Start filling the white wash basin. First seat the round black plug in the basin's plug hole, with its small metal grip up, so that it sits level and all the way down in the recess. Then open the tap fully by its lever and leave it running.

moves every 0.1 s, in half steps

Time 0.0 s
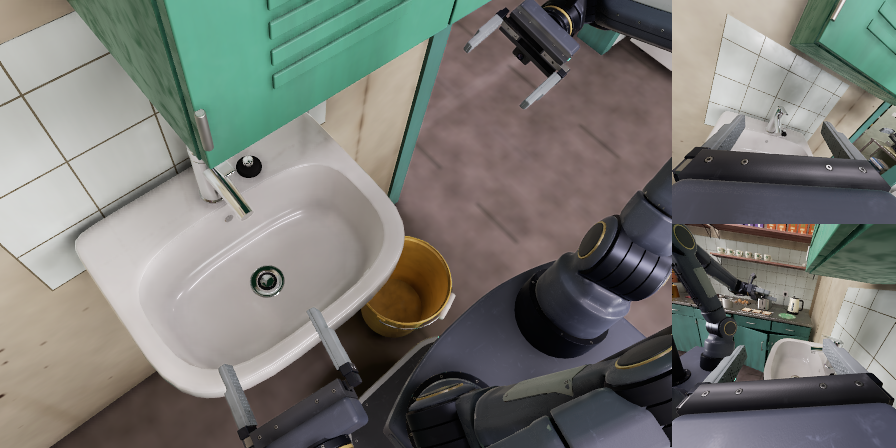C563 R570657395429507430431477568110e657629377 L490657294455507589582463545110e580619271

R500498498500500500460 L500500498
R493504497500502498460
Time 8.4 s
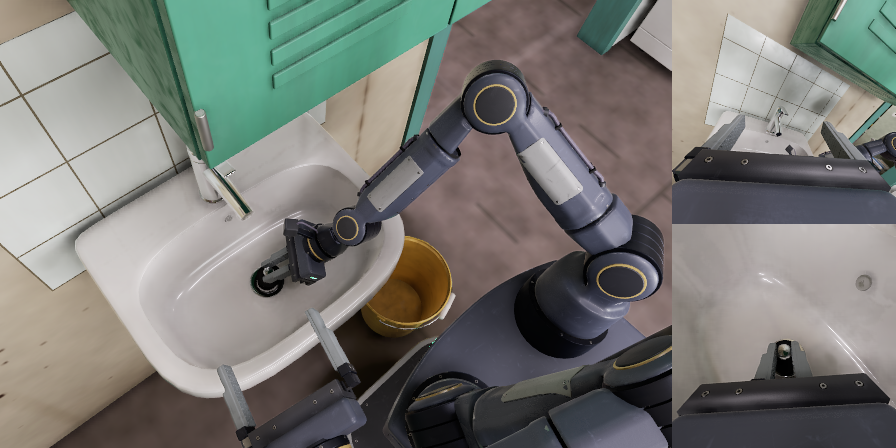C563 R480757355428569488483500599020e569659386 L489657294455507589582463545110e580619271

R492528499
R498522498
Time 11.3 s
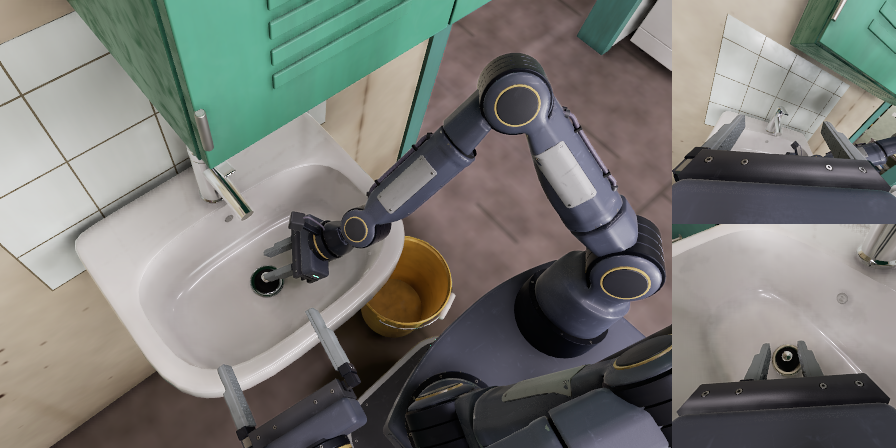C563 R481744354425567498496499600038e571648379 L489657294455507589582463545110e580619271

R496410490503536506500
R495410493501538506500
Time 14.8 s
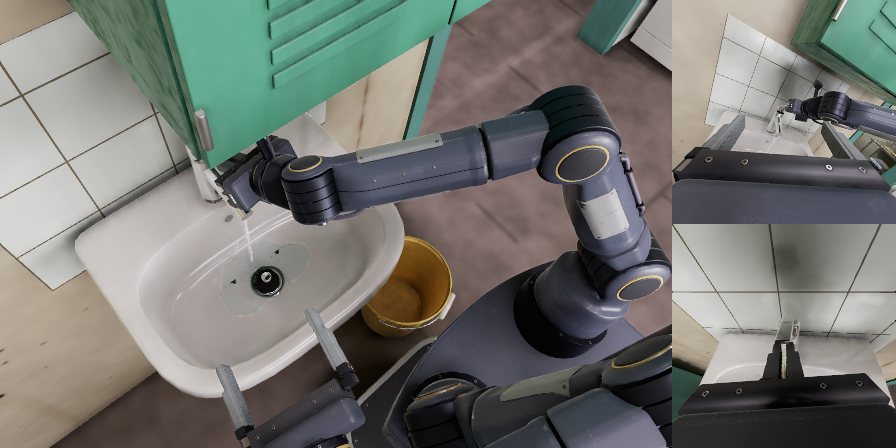C563 R467684371440557555568500574014e577631348 L489657294455507589582463545110e580619271

R559486446500500500540
R564490442500500500540
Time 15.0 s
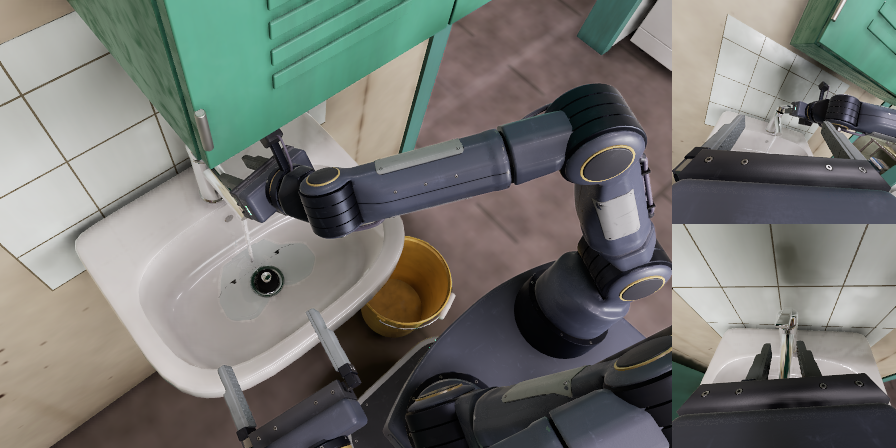C563 R473682365439557555567500574043e582627346 L489657294455507589582463545110e580619271

R564490442500500500540
R557492449500500500540
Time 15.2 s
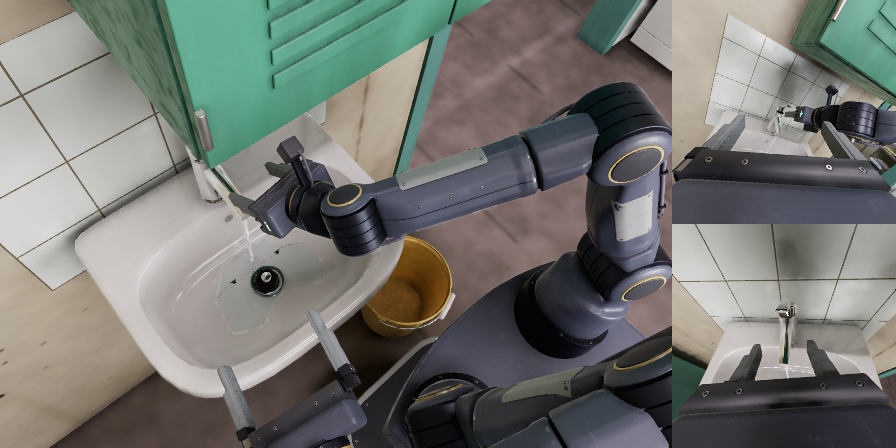C563 R480681360439557555567500574072e587624344 L489657294455507589582463545110e580619271

R546492458
R538494468
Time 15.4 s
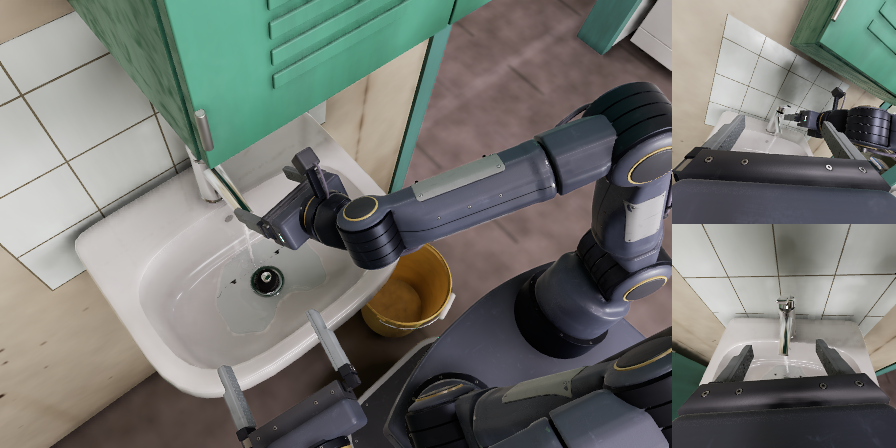C563 R484681356439557555567500574090e591622343 L489657294455507589582463545110e580619271

R527496478
R516496487
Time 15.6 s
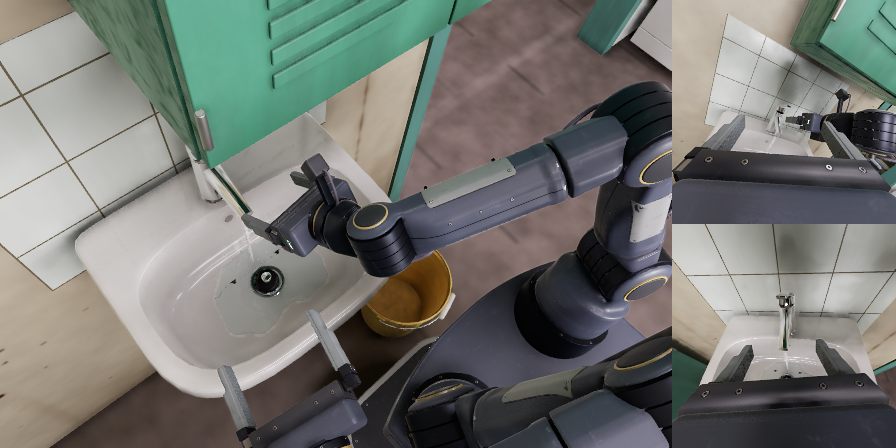C563 R486681353439557555567500574090e593621342 L489657294455507589582463545110e580619271

R509498495
hold
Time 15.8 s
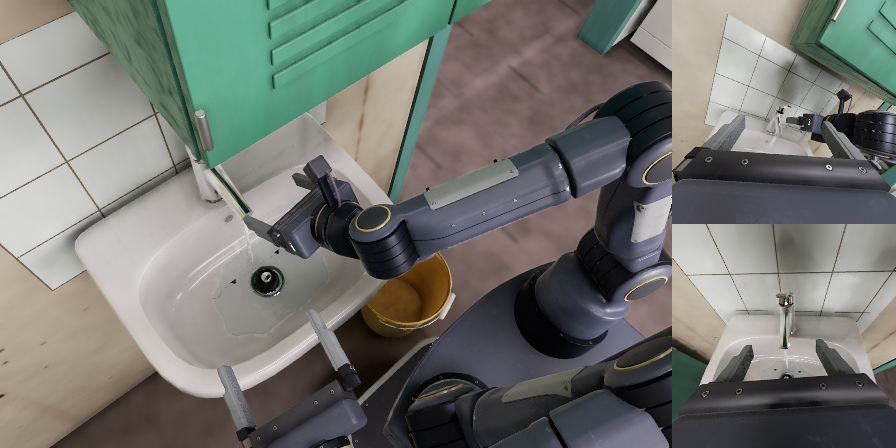C563 R487680353439557555567500574090e593621342 L489657294455507589582463545110e580619271

hold
hold
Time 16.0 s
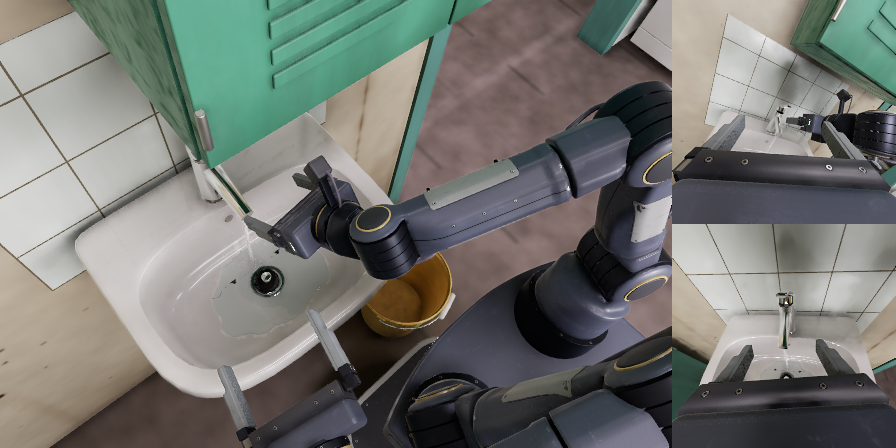C563 R487680353439557555567500574090e593621342 L489657294455507589582463545110e580619271

hold
hold
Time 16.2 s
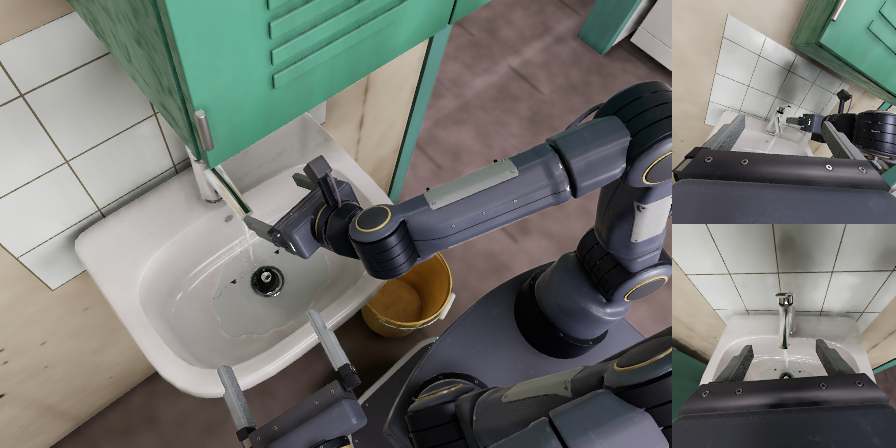C563 R487680353439557555567500574090e593621342 L489657294455507589582463545110e580619271

R500500502
hold
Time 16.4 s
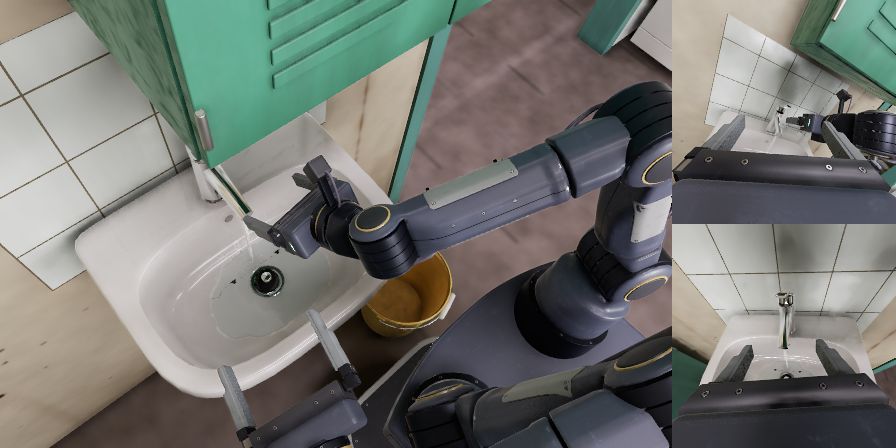C563 R487681353439557555567500574090e593621342 L489657294455507589582463545110e580619271

hold
hold
